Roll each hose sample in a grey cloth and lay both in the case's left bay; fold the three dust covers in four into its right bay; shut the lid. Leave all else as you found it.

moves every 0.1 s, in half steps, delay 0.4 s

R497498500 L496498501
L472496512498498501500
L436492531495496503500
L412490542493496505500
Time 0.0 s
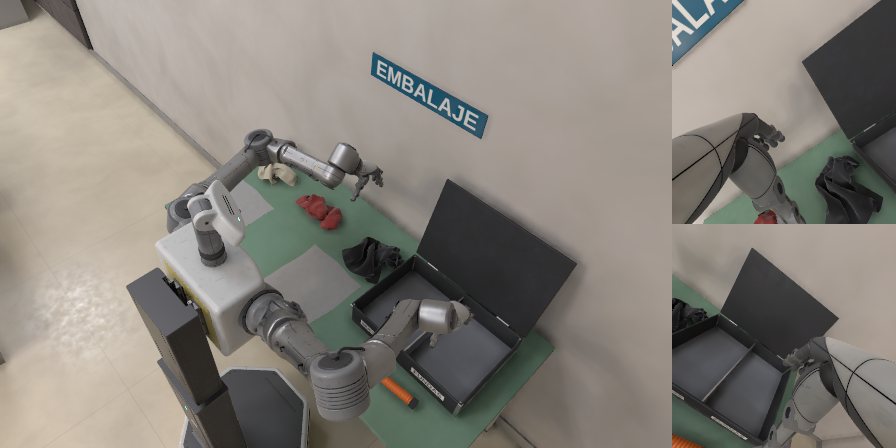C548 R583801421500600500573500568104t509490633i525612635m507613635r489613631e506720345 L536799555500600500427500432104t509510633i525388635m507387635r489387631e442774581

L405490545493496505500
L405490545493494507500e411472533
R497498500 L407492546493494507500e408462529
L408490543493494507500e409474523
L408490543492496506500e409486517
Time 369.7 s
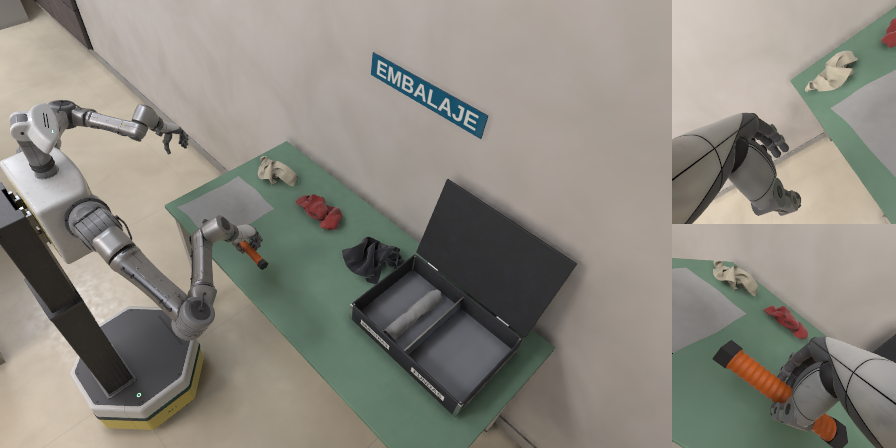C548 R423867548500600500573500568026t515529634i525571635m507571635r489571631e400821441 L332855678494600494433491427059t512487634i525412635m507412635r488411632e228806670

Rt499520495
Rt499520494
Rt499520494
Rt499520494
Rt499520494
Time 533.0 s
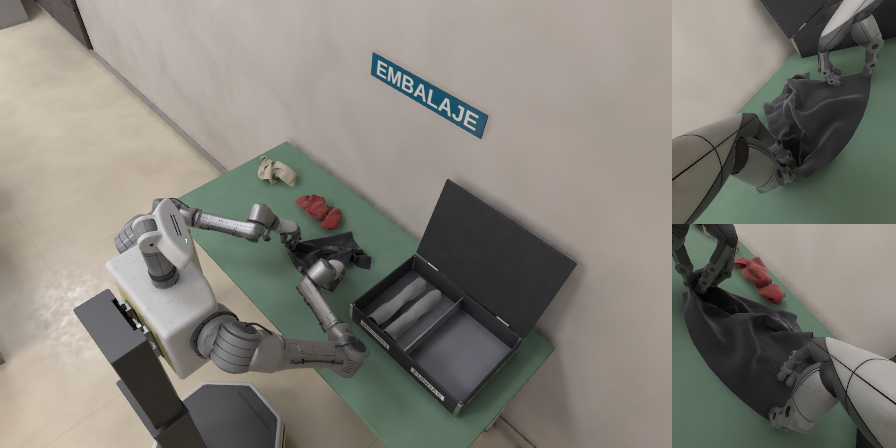C548 R506896528500600500546500589040t514523634i525578635m507579635r489580631e517838419 L465892568501600500405501469000t517458635i526444636m507443635r489448632e352834558

Lt504469486
Lt504469486
Lt504469486
Lt504469486
R500500497 Lt504469486
R500502497 Lt504469486
R499506498 Lt504469486
R499506498 Lt504469486
R499508498 Lt504469486
Lt504469486
Rt500501500 Lt504469486
R500506497 Lt504469486
Lt504469486
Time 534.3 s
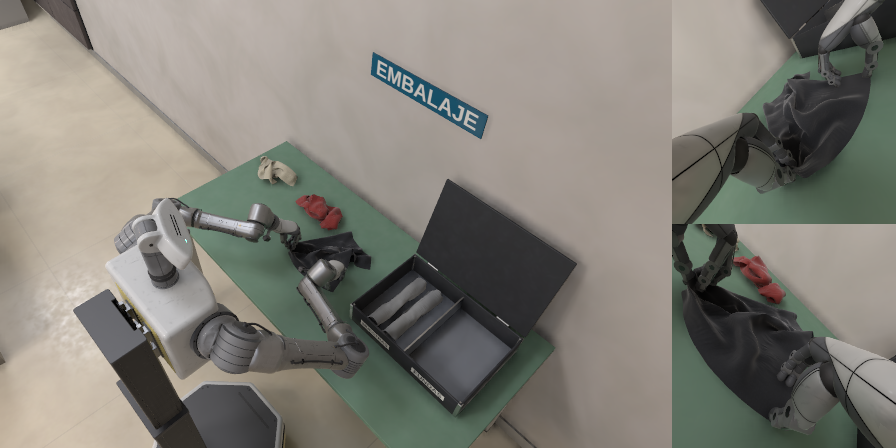C548 R506897528501600500545500589040t514522634i525578635m507578635r489580631e516838419 L465891568501600500405501469000t517458635i526444636m507443635r489448632e352834558

Rt500502500i500501500m500501501 Lt504469486
Lt504469486
Rm500502501 Lt504469486
R498506497 Lt504469486
Rt501504500i500497500m500497500r500497500 Lt504469486
Rt501505500i500496500m500495500r500495500 Lt504469486
Ri500496500r500495500 Lt504469486
Rt501505500i500496500m500495500r500495500 Lt504469486
R500504497t501505500i500496500m500495500r500495500 Lt504469486
Ri500496500r500495500 Lt504469486
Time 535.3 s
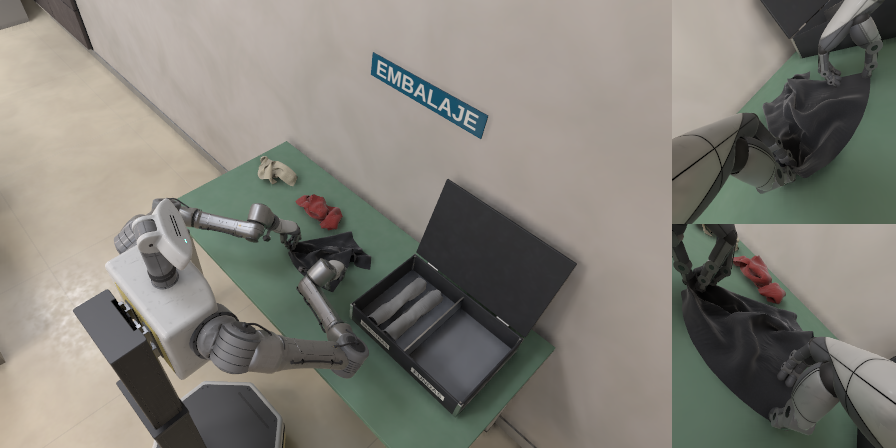C548 R506897528501600500545500589038t514523634i525578635m507577635r489578631e516838419 L465891568501600500405501469000t517458635i526444636m507443635r489448632e352834558

Rt501505500i500495500m500495500r500495500 Lt504469486
R498506497t501505500i500495500m500495500r500495500 Lt504469486
Rt501505500i500495500r500495500 Lt504469486
Rt501505500i500495500m500495500r500495500 Lt504469486
Rt501505500i500495500m500495500r500495500 Lt504469486
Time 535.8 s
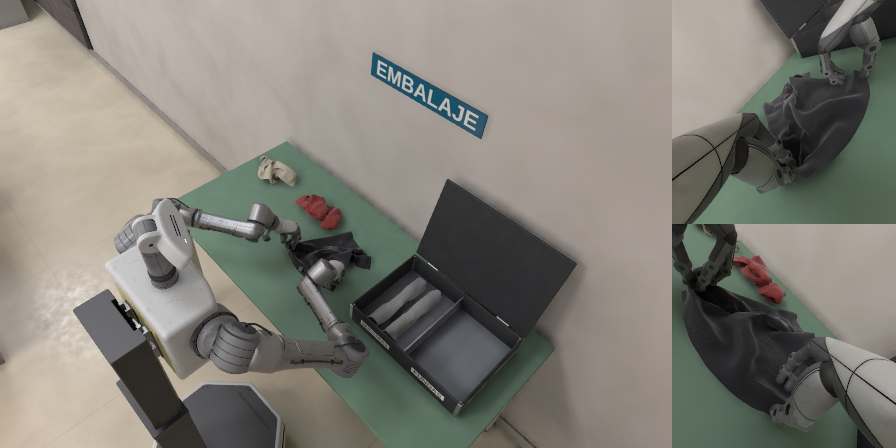C548 R506897528500600500545500589027t515527634i525571635m507569635r489570631e517838419 L465892568501600500405501469000t517458635i526444636m507443635r489448632e352834558

Rt501506500i500495500r500495500 Lt504469486
R500506497t501506500i500495500m500495500r500495500 Lt504469486
Rt501506500i500495500m500495500r500495500 Lt504469486
Rt501506500i500495500m500495500r500495500 Lt504469486
Rt501506500i500494500m500495500r500495500 Lt504469486
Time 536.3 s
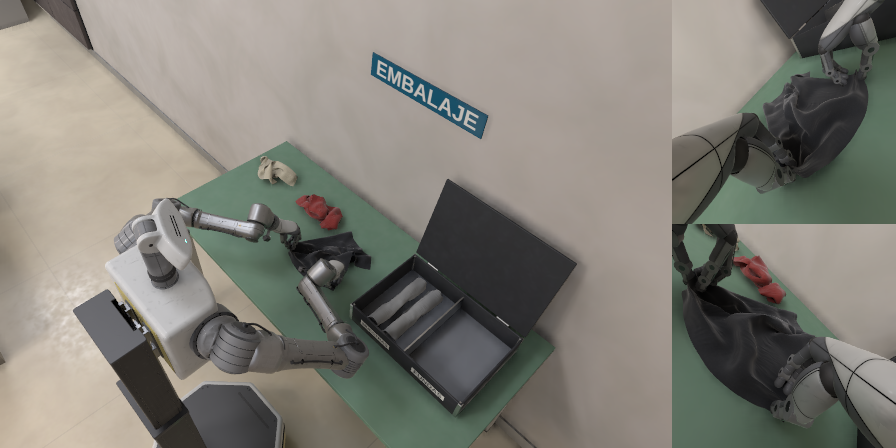C548 R506897528500600500545500589014t516532634i525564635m507562635r489562631e516838419 L465891568501600500405501469000t517458635i526444636m507443635r489448632e352834558

Rt501506500i500494500m500495500r500494500 Lt504469486
Rt500502500i500494499m500494500 Lt504469486
Rt502513496i498493497m500496498 Lt504469486
Rt503525491i497488495m499493496 Lt504469486
R499506496t504535485i495483492m499491494 Lt504469486
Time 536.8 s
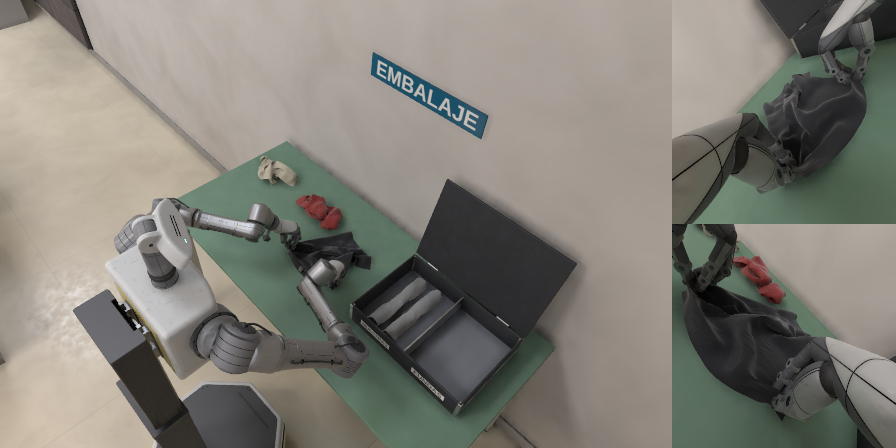C548 R506897528500600500545500589003t516538635i525557636m507556636r489555632e517838419 L465891568501600500405501469000t517458635i526444636m507443635r489448632e352834558

Rt504533486 Lt504469486
R499506498t504532486 Lt504469486
Rt504532486i494484493 Lt504469486
Rt504532486 Lt504469486
Rt504532486 Lt504469486
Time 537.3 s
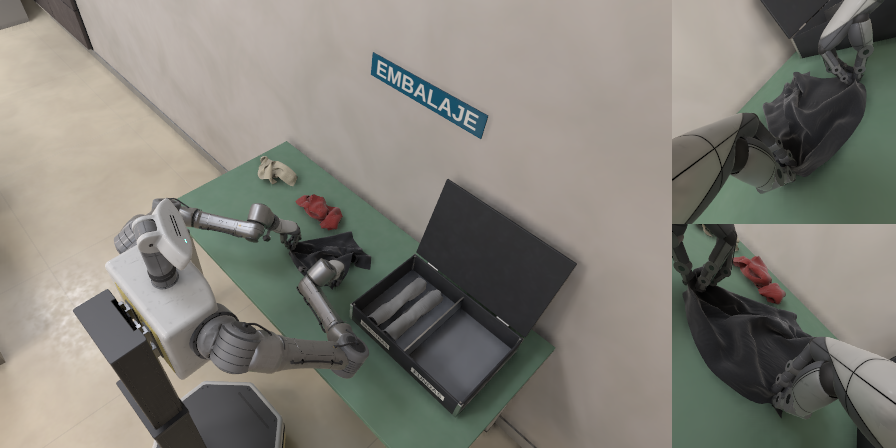C548 R506897528500600500545500589000t517540635i526553635m507554635r489551632e517838419 L465891568501600500405501469000t517458635i526444636m507443635r489448632e352835558

Rt504532486 Lt504469486
R499506496t504532486i492487494 Lt504469486
Rt504532486m498490495 Lt504469486
R500498497t504532486 Lt504469486
R498494497500504500500t504531486 Lt504469486
R497488495503508500500t504531486 Lt504469486
R495478493503510500500t504531486m501490495 Lt504469486
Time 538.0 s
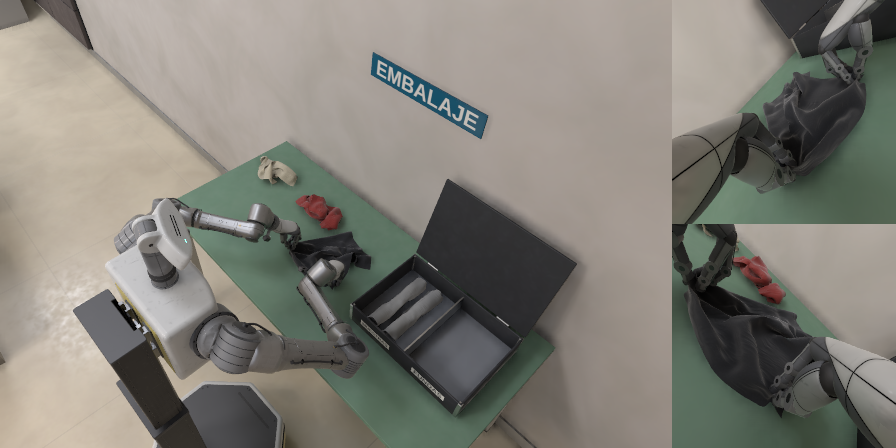C548 R506897528500600500545500589000t517541635i529551635m507554635r489551632e516838419 L465891568501600500405501469000t517458635i526444636m507443635r489448632e352834558

R495472493500512500500t504531486 Lt504469486
R497478495500508500500t504531486 Lt504469486
R499490498t504531486 Lt504469486
Rt504531486 Lt504469486
Rt504531486 Lt504469486
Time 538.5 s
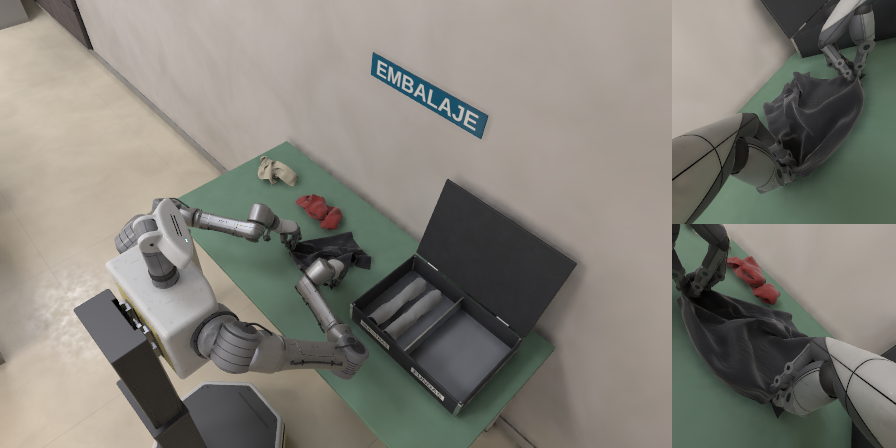C548 R506893527500600501552499585000t517542635i529551635m506554636r489551632e516838419 L465891568501600500405501469000t517458635i526444636m507443635r489448632e352834558

Rt504531486 Lt504469486
Rt504531486 Lt504469486
Rt504531486 Lt504469486
R504480502502504499500t504531486 L503480505500492500500t504469486
R510454507503510498500t504531486 L510454517500480497500t504469486
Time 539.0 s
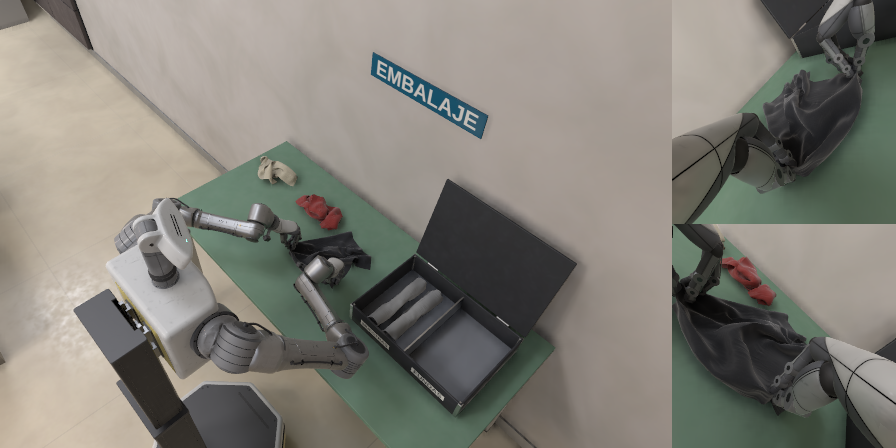C548 R506892527500600501553499585000t517542635i529551635m506554636r489551632e516838419 L465891568501600500405501469000t517458635i526444636m507443635r489448632e352834558

R515438511503514498500t504531486 L513438522502472496500t504469486
R516434513502516499500t504531486e510474527 L515434524502470496500t504469486
R518432515502516496500t504531486e512470531 L515434524503470498500t504469486
R518434515502516496500t504531486 L515434524503470498500t504469486
R515434514503512498500t504531486 L515432521502476496500t504469486
R515430514503506498500t504531486 L514432517503488498500t504470486
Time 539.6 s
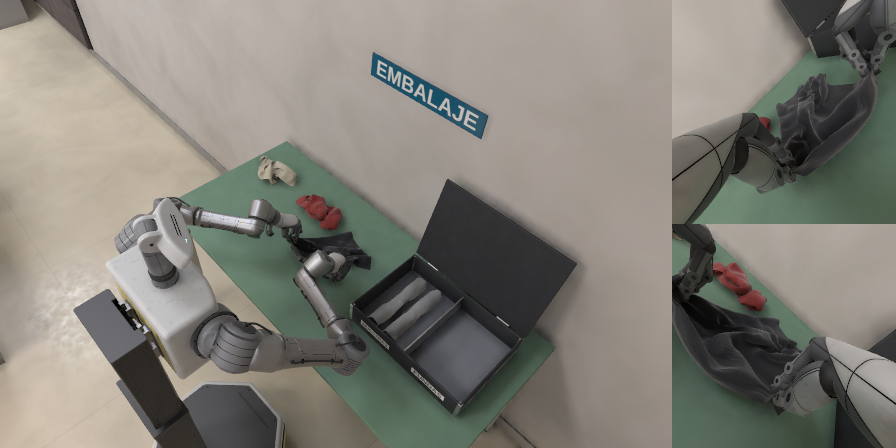C548 R508882529501600503560497580000t517542635i529551635m506554636r489551632e518835422 L467882572503600501411503455000t517458635i526444636m507442635r489448632e355834559

R514430512502504496500t504531486 L515430514503496498500t504470486
R515430511t504531486 L514430512503498498500t504470486
R514432512500502497500t504531486e513460522 L515428514503496498500t504470486
R515430514503504498500t504531486e513458522 L515430514503496498500t504470486
R516430513503504498500t504531486 L515430514t504470486
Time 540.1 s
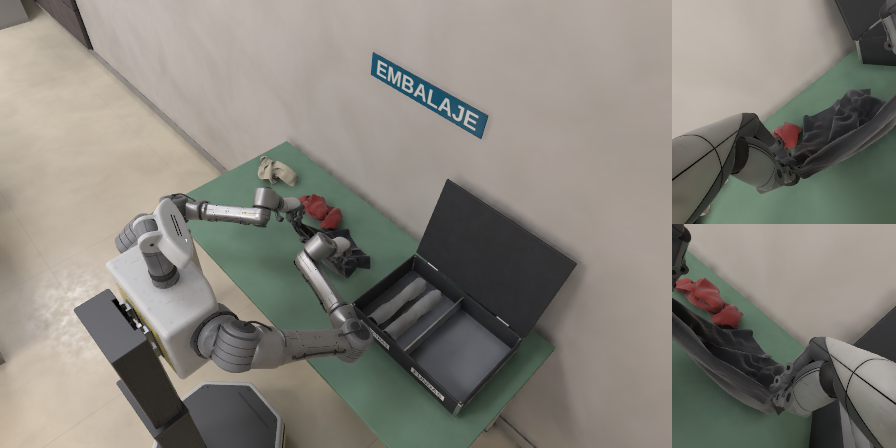C548 R513864534504600505568493573000t517542635i529551635m506554636r489551632e520828429 L471864579505600504422506438000t517458635i526444636m507442635r489448632e361830562

R515430511503504498500t504531486 L512430514503498498500t504470486e525462519
R515430514t504531486 L512430514503496498500t504470486e524462517
R515430514500502497500t504531486 L515430514503496498500t504470486
R515430514502504496500t504531486 L515430514503496498500t504470486
R514432512503504498500t504531486 L514430512t504470486
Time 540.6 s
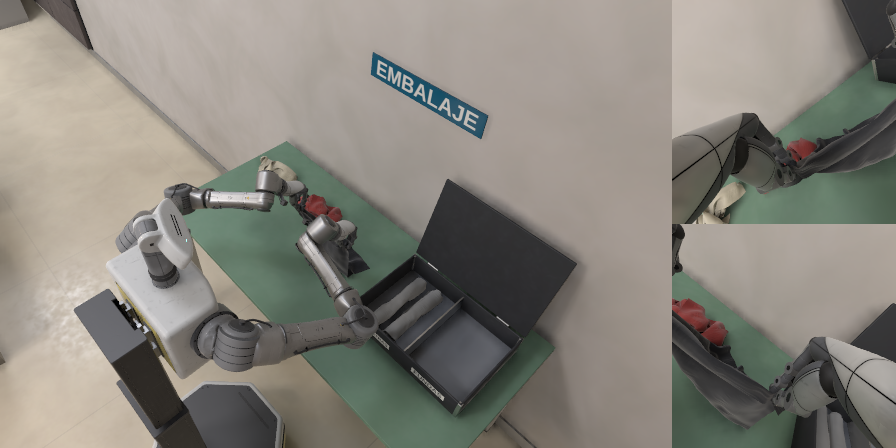C548 R517845538507600507570490571000t517542635i529551635m506554636r489551632e523817434 L475845584507600506424509436000t517458635i526444636m507442635r489448632e367821567

R514430512503504498500t504531486 L514430512500496497500t504470486
R515430511502504496500t504531486 L515430514502496496500t504470486
R510448507t504531486e503464515 L510448510t504470486
R504476502502500499500t504531486 L504474502t504470486
Rt504531486 Lt504470486
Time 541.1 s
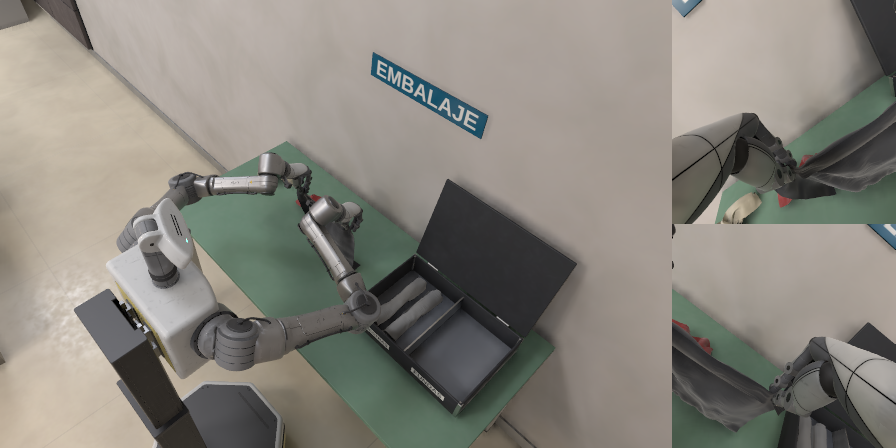C548 R522826543509599508572488569000t517542635i529551635m506554636r489551632e524807441 L479826589509599508426512434000t517458635i526444636m507442635r489448632e374811571

Rt504531486 L499498496t504470486
Rt504531486 Lt504470486
Rt504531486 Lt504470486
Rt504531486 Lt504470486
Rt504531486 Lt504470486
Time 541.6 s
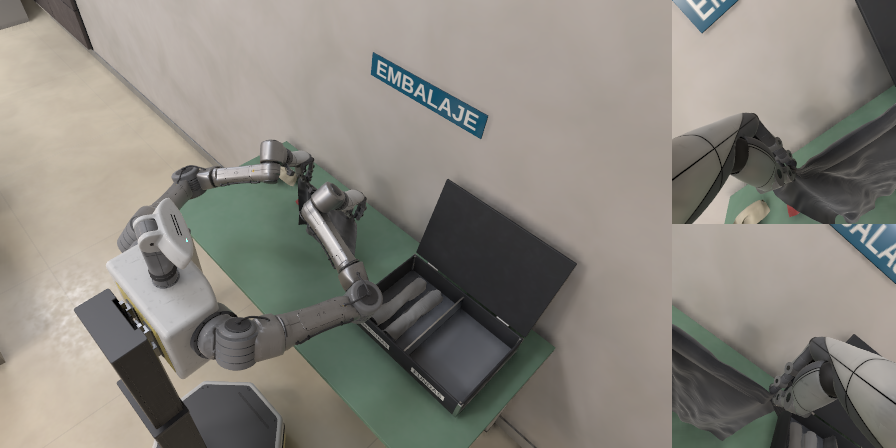C548 R524818545510599509572486568000t517542635i529551635m506554636r489551632e525802443 L481818591510599509427514433000t517458635i526444636m507442635r489448632e376808571

Rt504531486 Lt504470486
Rt504531486 Lt504470486
Rt504531486 Lt504470486
Rt504531486 Lt504470486
Rt504531486 Lt504470486
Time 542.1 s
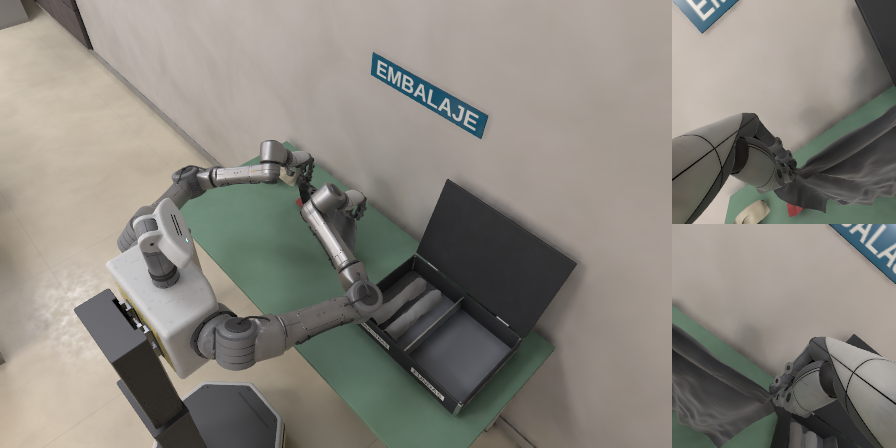C548 R524818545511599509572486568000t517542635i529551635m506554636r489551632e525802443 L481818591510599509427514433000t517458635i526444636m507442635r489448632e376808571

Rt504531486 Lt504470486
Rt504531486 Lt504470486
Rt504531486 Lt504470486
Rt504531486 Lt504470486
Rt504531486 Lt504470486
